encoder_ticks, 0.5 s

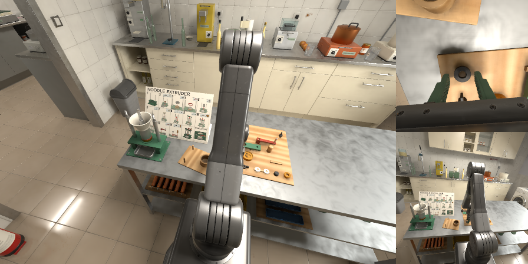R joints -3 50 109 1 21 -86, 442 -46 35, 0 0 -100, 100 -2 0, 45. Torso joints 538. Base. Head 13 45. Camera -89 19 762, 69 16 -71, 23 -97 0
2016,2615,3290,2055,2287,1066,45,538,0,0,2048,2199,2559

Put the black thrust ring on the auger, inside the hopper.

2016,2642,3286,2056,2263,1064,29,538,0,0,2048,2199,2559
